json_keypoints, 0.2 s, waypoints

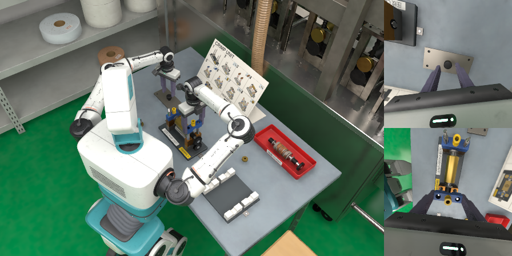R 427 -37 169, 0 0 -100, 95 -31 0, 84. L 619 256 69, 0 0 -100, -4 100 0, 48. Base. Camera -440 -624 1422, 53 36 -77, 57 -82 0
{"right": {"points": [427.2, -36.6, 288.6, 378.0, -20.4, 168.6, 476.4, -52.8, 168.6]}, "left": {"points": [618.4, 255.9, 188.8, 617.5, 289.8, 68.9, 619.9, 222.3, 68.8]}, "base": [0.0, 0.0, 0.000]}

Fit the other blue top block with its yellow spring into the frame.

{"right": {"points": [427.3, -36.6, 284.9, 382.8, -22.1, 165.0, 471.6, -51.2, 164.9]}, "left": {"points": [618.2, 255.9, 188.9, 617.3, 289.8, 68.9, 619.8, 222.3, 68.9]}, "base": [-0.2, 0.0, 0.000]}
